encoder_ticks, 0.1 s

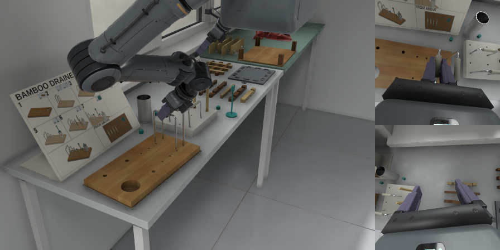R joints 54 95 -95 110 -10 -6 -97, 430 -499 1035, 63 13 -77, 21 -98 0, 84. L joints 51 21 -111 115 -24 -87 -52, 326 3 953, 65 -7 -76, -11 -99 0, 16. Torso joints 597. Base. Camera -256 928 1483, 42 -78 -46, -88 -47 0
2658,3134,972,3297,1938,1974,942,84,2628,2292,787,3354,1779,1057,1462,16,597,0,0,2048

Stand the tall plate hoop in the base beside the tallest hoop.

2658,3134,972,3297,1937,1974,942,84,2629,2289,783,3353,1780,1057,1464,0,597,0,0,2048
